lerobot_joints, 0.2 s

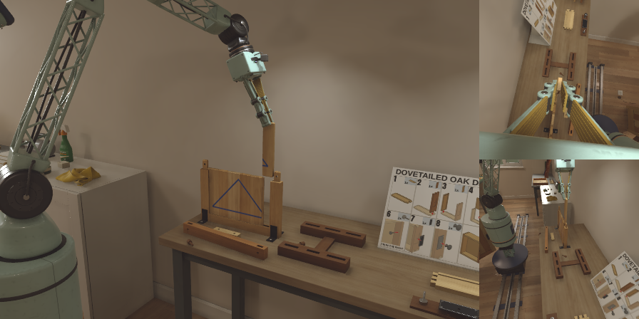R joints 25 20 92 -26 59 76, 677 -448 442, 0 -41 -91, -100 0 0, 11. Torso joints 26. Base. Camera -594 -1089 673, 83 49 -26, 51 -86 0
{"j1.pos": 25.5, "j2.pos": 20.2, "j3.pos": 92.2, "j4.pos": -25.6, "j5.pos": 59.4, "j6.pos": 76.2, "grip.pos": 6, "t1.pos": 25.6, "forward.pos": 0.0, "left.pos": 0.0, "turn_left.pos": 0.0}

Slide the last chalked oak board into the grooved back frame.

{"j1.pos": 25.5, "j2.pos": 20.3, "j3.pos": 92.3, "j4.pos": -25.6, "j5.pos": 59.3, "j6.pos": 76.3, "grip.pos": 0, "t1.pos": 25.6, "forward.pos": -0.1, "left.pos": 0.0, "turn_left.pos": 0.0}
